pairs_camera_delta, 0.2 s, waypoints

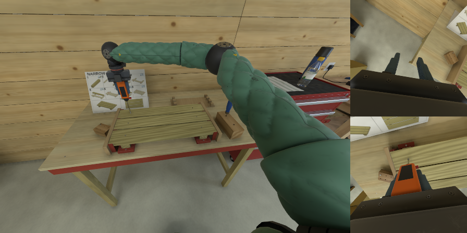R -302 -146 691, 1 78 62, 98 -13 15, 42. L -716 33 348, -26 35 90, 88 -30 37, 46. Base. Head -9 39. Camera 553, 1 -77 -63

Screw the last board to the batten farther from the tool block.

R: position x=+0 y=+6 z=+5 rotation rx=+0.0 ry=+0.2 rz=+0.4 grip=-10 | L: position x=+0 y=+0 z=+0 | base forward=+0 left=+0 turn_left=+0.0
